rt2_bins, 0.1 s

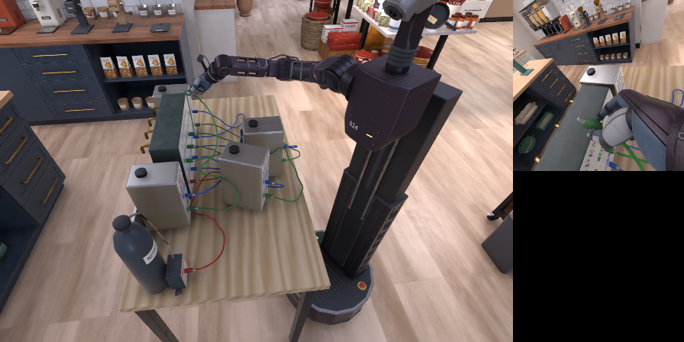R 420 -645 1228, 84 -4 -55, -30 -87 -38, 5, tips 13 27 104, 13 51 105, 6 38 52, -8 36 47, -18 35 43. Base. Camera 772 388 1830, -39 -58 -71, -83 56 0

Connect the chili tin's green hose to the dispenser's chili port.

0 123 123 118 121 140 125 255 127 124 131 127 132 131 128 128 128 128 128 128 128 128 128 128 128 128
